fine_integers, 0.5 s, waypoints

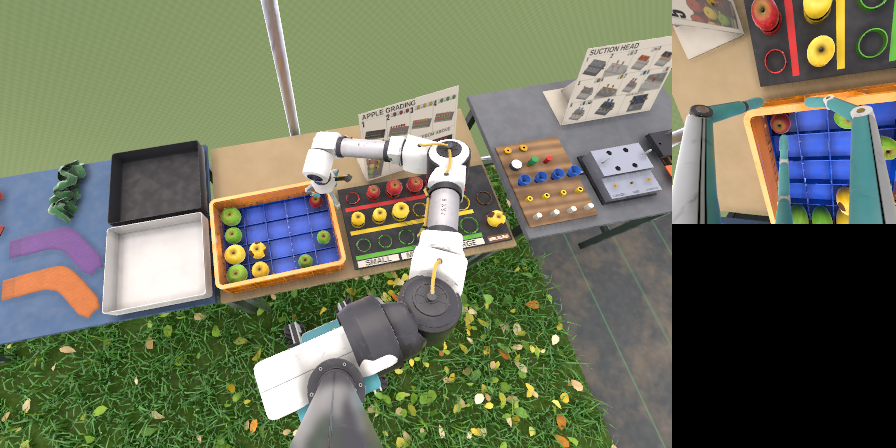R 538 -215 150, 12 -15 -98, -62 76 -19, 72, tips 0 -42 199, 37 21 199, -37 21 199. Base. Camera 29 -31 1253, 33 -14 -93, -39 -92 0
53848,-21505,15046,-10373,28854,-2863,7187,0,-4221,19948,3659,2119,19932,-3682,2126,19927,0,0,0

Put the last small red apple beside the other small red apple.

57267,-14915,14846,-7457,29764,-3132,7248,0,-4210,19925,3691,2164,19935,-3712,2171,19931,1,-79,-1
